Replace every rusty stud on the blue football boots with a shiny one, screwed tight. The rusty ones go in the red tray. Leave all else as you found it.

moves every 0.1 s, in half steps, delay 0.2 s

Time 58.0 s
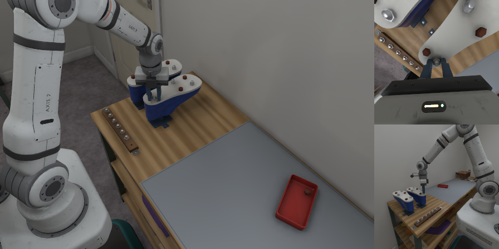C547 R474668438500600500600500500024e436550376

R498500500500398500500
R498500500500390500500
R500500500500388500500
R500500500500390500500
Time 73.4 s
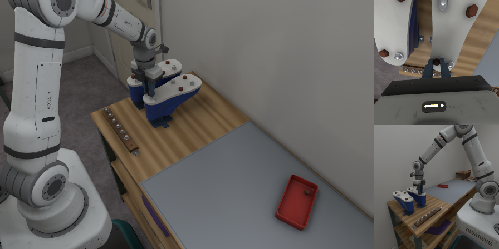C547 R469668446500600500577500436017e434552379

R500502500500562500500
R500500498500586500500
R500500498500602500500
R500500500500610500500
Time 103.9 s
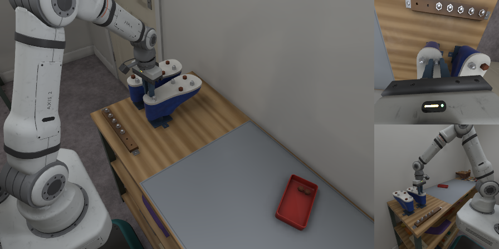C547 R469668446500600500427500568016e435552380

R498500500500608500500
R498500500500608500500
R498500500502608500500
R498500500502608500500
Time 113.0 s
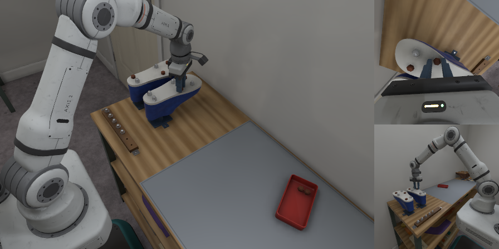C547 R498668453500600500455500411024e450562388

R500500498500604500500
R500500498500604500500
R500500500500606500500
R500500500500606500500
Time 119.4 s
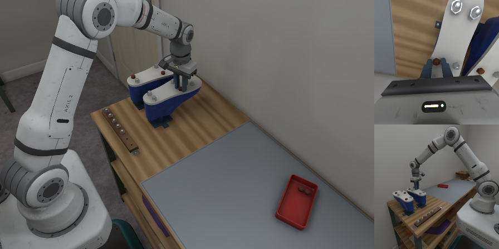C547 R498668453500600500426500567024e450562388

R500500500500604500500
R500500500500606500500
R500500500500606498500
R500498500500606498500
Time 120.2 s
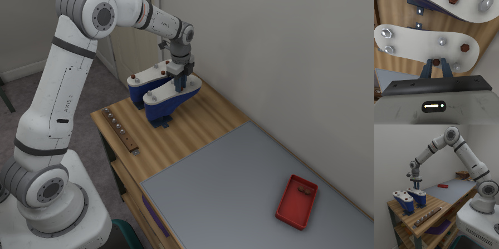C547 R498668453500600500559500580024e450562388

R500500500500546500500
R500500498500520500500
R500500500500496500500
R500498500500474500500
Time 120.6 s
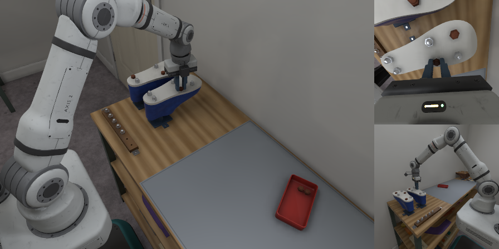C547 R498668453500600500592500538017e450562388

R500498500500438500500
R500498500500406500500
R500498500500394500500
R500498500500392500500
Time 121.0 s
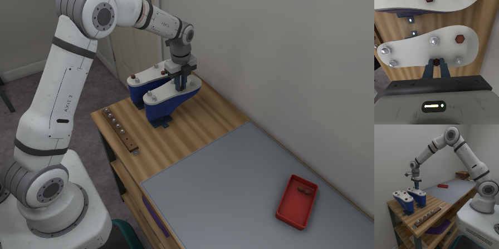C547 R498668453500600500582500557016e450562388

R500498500500390500500
R500496500500390500500
R502496500500392500500
R502496502500392500500
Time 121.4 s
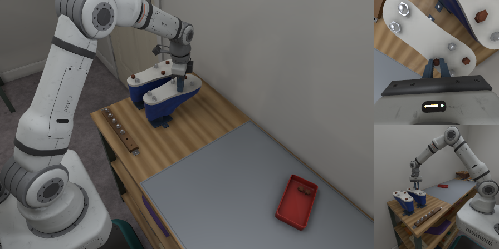C547 R498668453500600500506500600016e450562388

R502496502500390500500
R502496502500390500500
R502494502500392500500
R500494502502392500500
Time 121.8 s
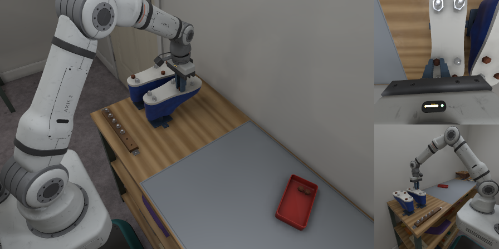C547 R498668453500600500431500573016e450562388

R499494504502390500500
R499494504500390500500
R499494504500390500500
R499494504502390500500
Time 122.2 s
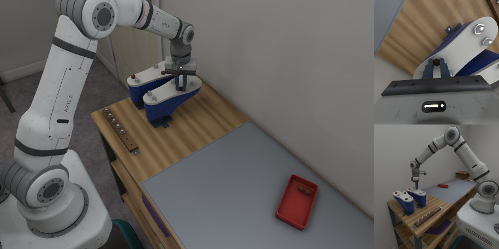C547 R498668453500600500400500500016e450562388

R497492504502392500500
R497492504500392500500
R497492504500390500500
R497492504502398500500
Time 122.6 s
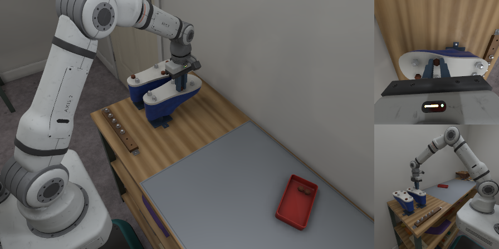C547 R498668453500600500431500427016e450562388

R498492502502436500500
R498498502500476500500
hold
hold
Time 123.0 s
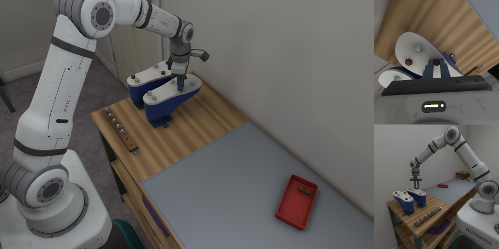C547 R498667453500600500484500401016e450562387

R500476498
R505454493
R521458476500504500500
R541478457
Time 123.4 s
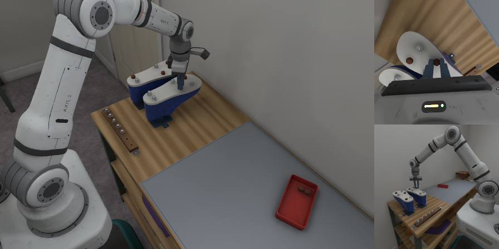C547 R498664453500600500484500401016e449561387

R561496438500506502500
R573506427500506500500
R579514419500506500500
R579518419500506500500
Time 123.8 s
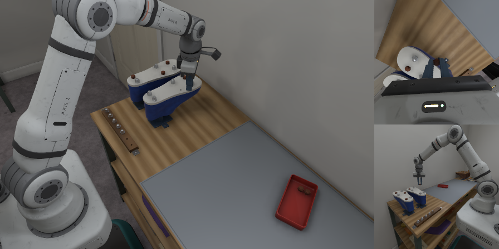C547 R507660445500600500481500402016e452559381

R578520421498506500500
R578522421498506498500
R578522421500506498500
R578520421500506500500
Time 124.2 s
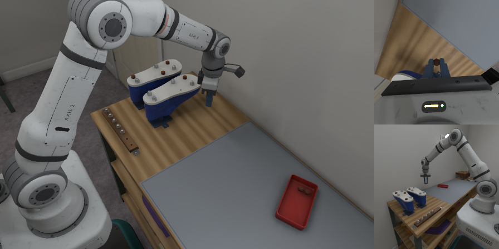C547 R526664426499600500476500403016e460560375

R576522421498506500500
R576522421498506500500
R576522421500506498500
R578520421500506498500
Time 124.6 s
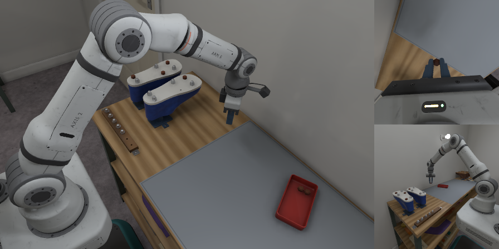C547 R543669409500600500472500404016e470564370

R578520423500508500500
R578522423500508500500
R578522421500506500500
R578522421498506498500
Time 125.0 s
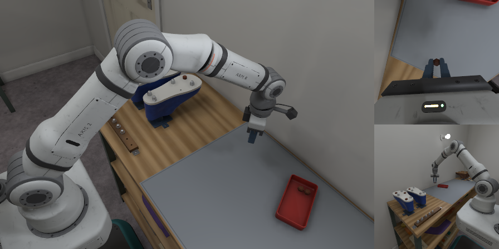C547 R560674392499600500467500406016e481571363

R578522421498506498500
R578522421500506500500
R576522421500506500500
R576522421500506498500
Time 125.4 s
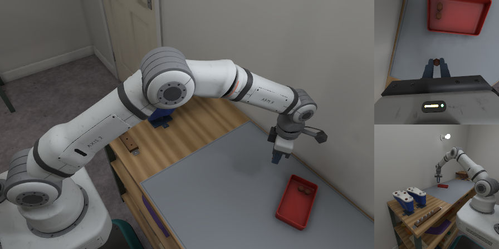C547 R577678374500600500463500407016e492581356

R573520427500506498500
R568522432498506500500
R550530451498504498500
R530532471501502496500
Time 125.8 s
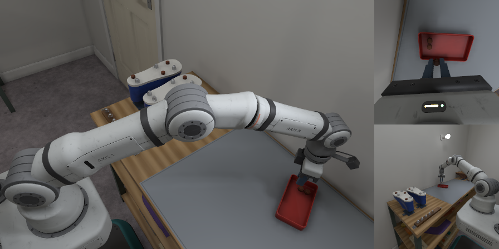C547 R594683358500600501459500409016e503597348

R512518488
hold
hold
hold
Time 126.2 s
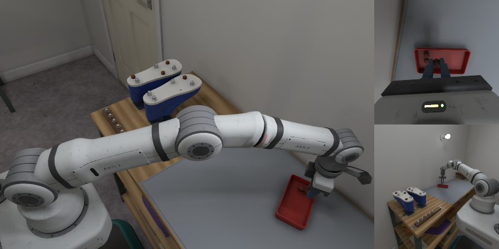C547 R599689352501600501457501410016e508609345

R500500500
R500504500
R498518500
R498534500
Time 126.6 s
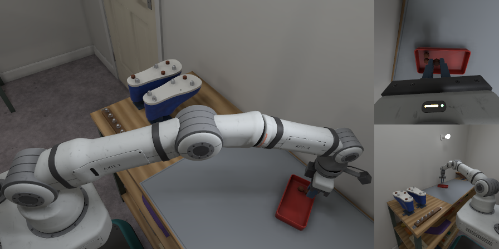C547 R599689352501600500457501410016e508608345

R500544500
R500544500
R500534500
R500524500
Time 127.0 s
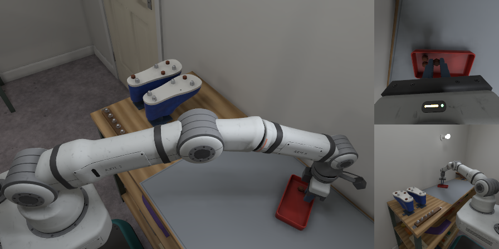C547 R599696352501600500457501410016e509611345

R500516500
R500508500500500500510
R500502500500500500508
hold
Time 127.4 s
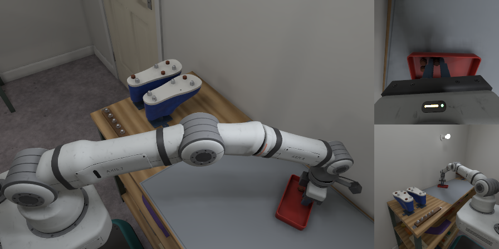C547 R599701352501600500457501410016e509614345

hold
hold
hold
hold
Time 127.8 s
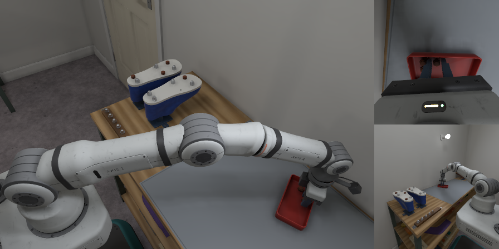C547 R599701352501600500457501410024e510615345

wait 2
R498474500500500500503
R493452503
R473452511500500502500
R449470523
R426480535
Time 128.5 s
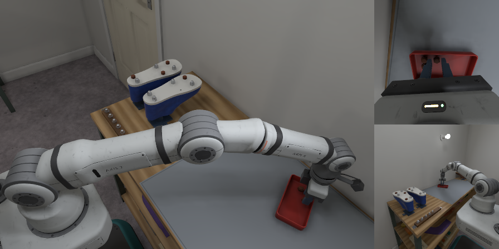C547 R599698352501600500457501410024e509611345

R408486541
R400488544
R398490545
R398490545
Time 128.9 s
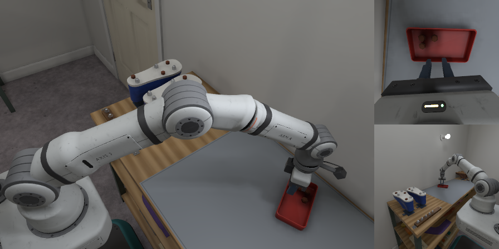C547 R584691359501600500457500410027e500592348

R398490545
R399490548
R399490546
R399492546
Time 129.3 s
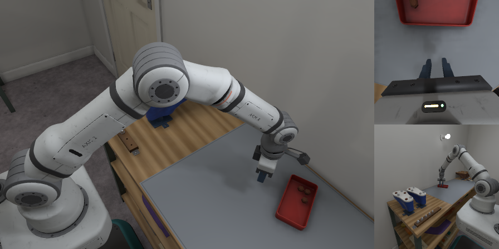C547 R562689369501600500457500410027e487575353

R399492546
R399490546
R399488546
R399490546
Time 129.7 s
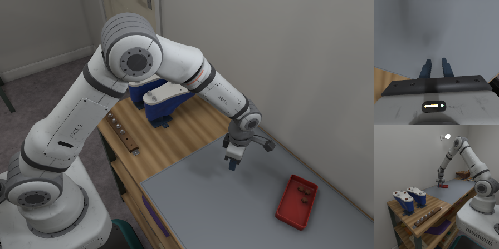C547 R540687379501600500457500410027e475564358

R401490546
R401490546
R399490546
R399490546
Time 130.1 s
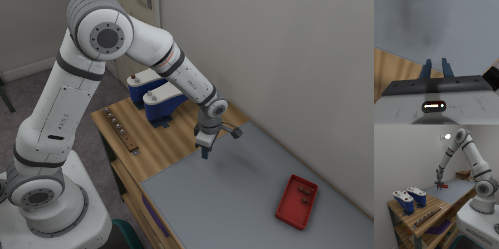C547 R518685389501600500457500410027e462556361

R399490546
R401490546
R401490546
R399492546
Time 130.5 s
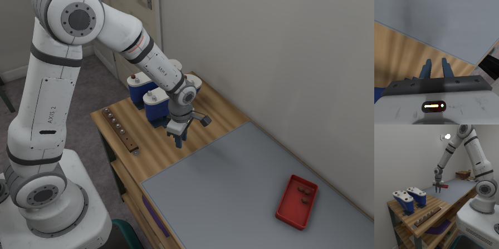C547 R499683398501600500457500410027e449550364

R399494546
R401494548
R401496548
R399504548
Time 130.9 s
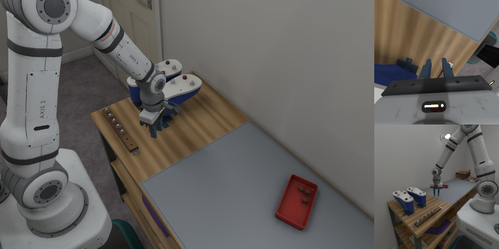C547 R474681409501600500457500410027e438547366

R403512547
R417526541
R432540534
R455548524
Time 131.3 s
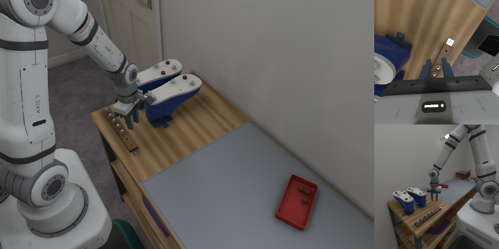C547 R453682419501600500457500410027e429546370

R475544513
R489526506
hold
R500500500
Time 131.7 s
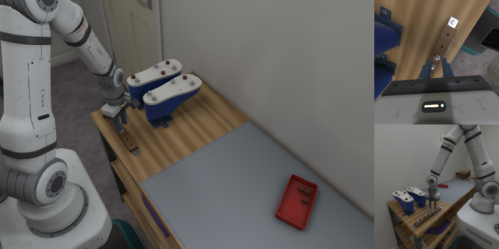C547 R442690424500600500457500410027e427550380

hold
hold
R500500500
R500508500
R498522500
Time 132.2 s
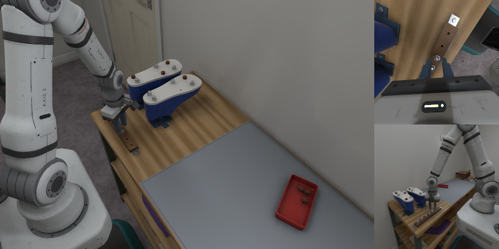C547 R442692424500600500457500410027e427551381

R498528500
R500526500
R500520500
R500512500
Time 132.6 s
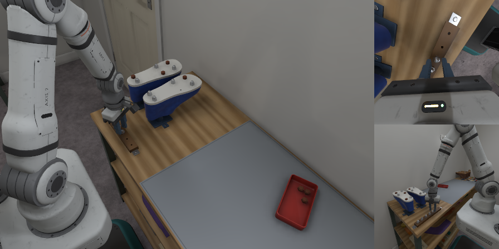C547 R441696424500600500457500410027e428553384

hold
R500502500
R500500500500500500473
hold
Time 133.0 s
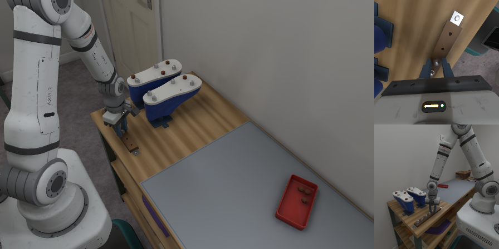C547 R441699424500600500457500410027e429555387

hold
hold
hold
hold
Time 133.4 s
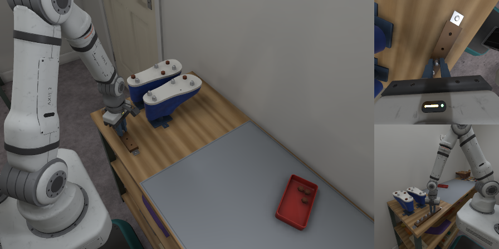C547 R441699424500600500457500410016e429555387

R500472500500496500500
R504442501500490500500
R513424505500480500500
R524422513500470500500
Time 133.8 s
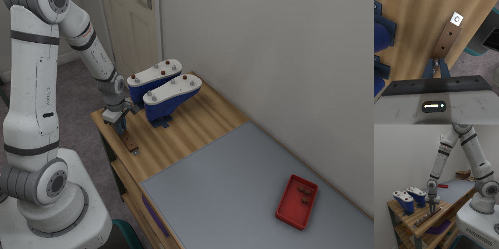C547 R442695424500600500459500409016e429553385

R531420516500466500500
R535422517500464500500
R539424520500464500500
R543428522500466500500
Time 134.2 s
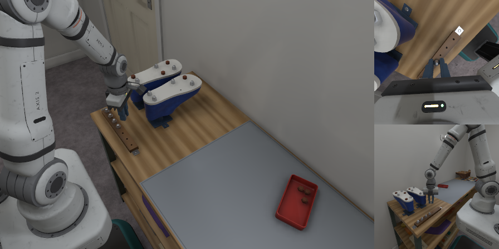C547 R447678427500600500480500402016e426547372

R550438526498466500500
R561448530498464500500
R570466536500464500500
R574480539500466500500
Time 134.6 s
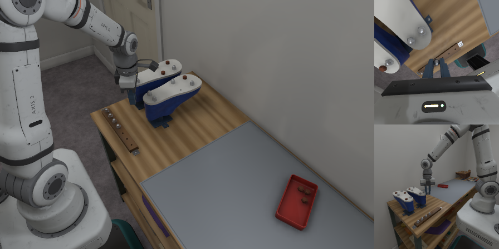C547 R455664431500600500504500400016e426545366

R576490539500466498500
R578496541500464498500
R578500540502464500500
R578500540500464500500
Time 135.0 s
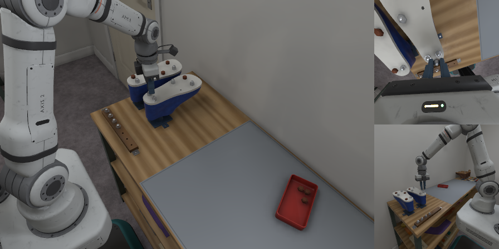C547 R473659441500600500533500406016e433548372

R578502540500466498500
R574504539500468498500
R559504530500472500500
R544506523502480500500
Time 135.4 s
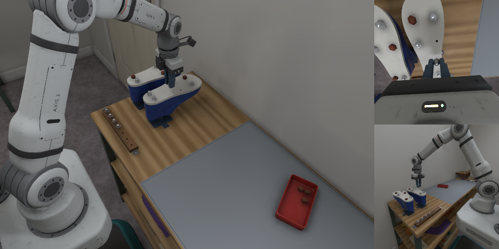C547 R490659449500600500557500418016e442555381

R522504512502490498500
hold
R498498500
hold
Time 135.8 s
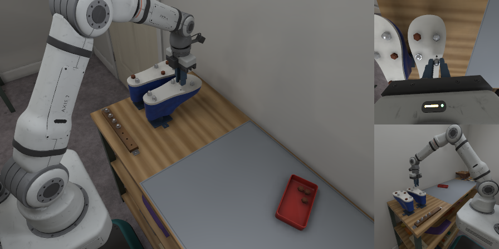C547 R498660453500600500566500425016e448560385

R500502500
R500516500
R500530498
R500530498
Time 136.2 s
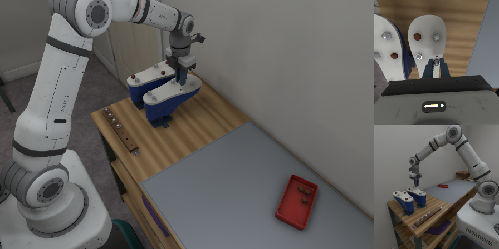C547 R498660453500600500567500425016e448560385

R500520500
R498514500500506500500
R498512500500514500500
R500510500500526500500
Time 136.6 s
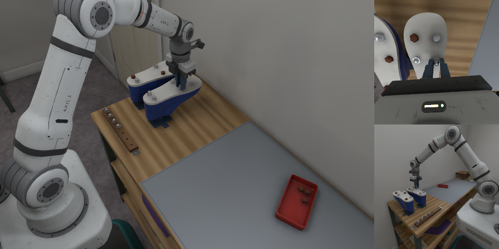C547 R498666453500600500566500425016e450561387

R500508500500532500500
R500504502500522500500
hold
hold
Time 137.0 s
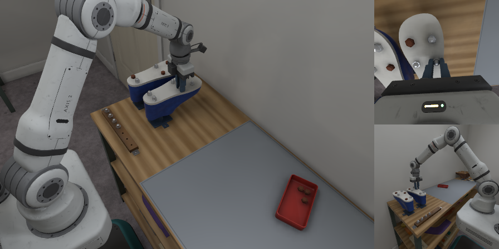C547 R498668453500600500551500414016e450562388

R500504502500546500500
R500504502500592500500
R500504502500610500500
R500504502500612500500
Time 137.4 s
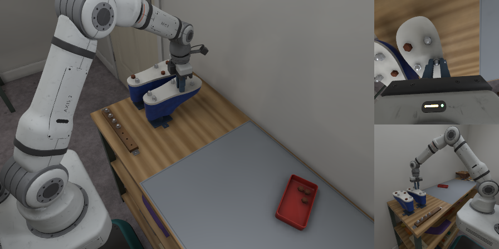C547 R498668453500600500529500404016e450562388

R500504502500612500500
R500504502500612500500
R500504502500612500500
R500504502500612500500
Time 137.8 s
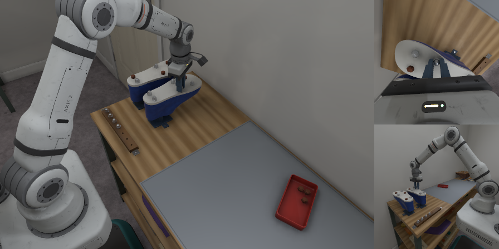C547 R498668453500600500449500414016e450562388

R500504502500612500500
R500504502500612500500
R500504502500612498500
R500504502500612498500
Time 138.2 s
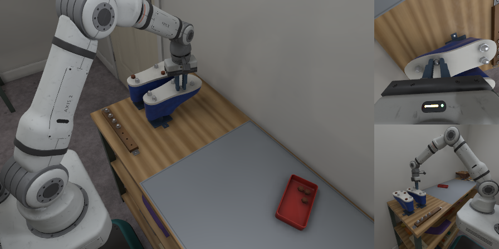C547 R498668453500600500402500480016e450562388

R500504502500612500500
R500502502502612500500
R500502500502612500500
R500502500500612500500
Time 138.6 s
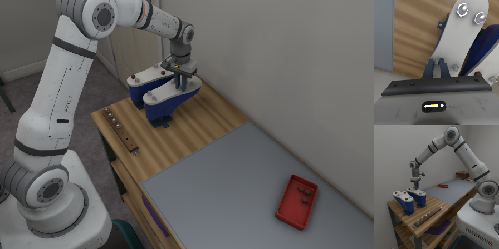C547 R498668453500600500419500559016e450562388

R500502500500612500500
R500502500502612500500
R500502500500612500500
R500502500500612500500
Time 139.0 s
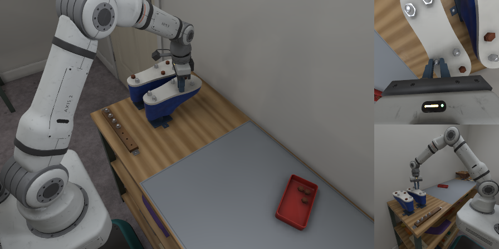C547 R498668453500600500489500599016e450562388

R500502500500612498500
R500502500500614498500
R500502500500612500500
R500502502502612500500
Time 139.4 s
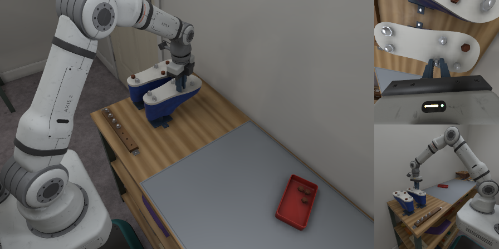C547 R498668453500600500566500575016e450562388

R500502502500612498500
R500502502500604500500
R500502502500566500500
R500502502500526498500
